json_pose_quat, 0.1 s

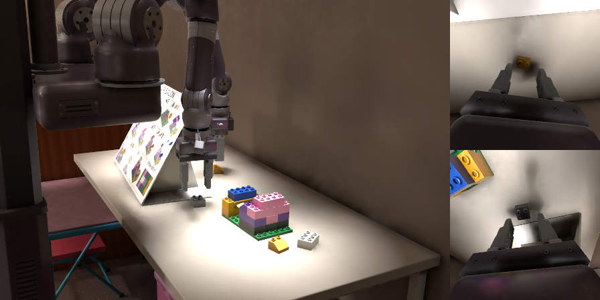R 283 -14 58, 2 7 -100, -98 19 -1, 50. L 463 200 58, 1 0 -100, 37 93 0, 51. Base. Camera -232 -1086 481, 47 84 -27, 88 -48 2
{"right": {"position": [0.283, -0.014, 0.058], "rotation": [0.032, -0.635, 0.772, 0.020], "gripper": 0.050}, "left": {"position": [0.463, 0.200, 0.058], "rotation": [0.005, 0.190, 0.982, 0.000], "gripper": 0.051}, "base": [0.000, 0.000, 0.000]}

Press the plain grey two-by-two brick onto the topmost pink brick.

{"right": {"position": [0.283, -0.016, 0.058]}, "left": {"position": [0.463, 0.199, 0.058]}}
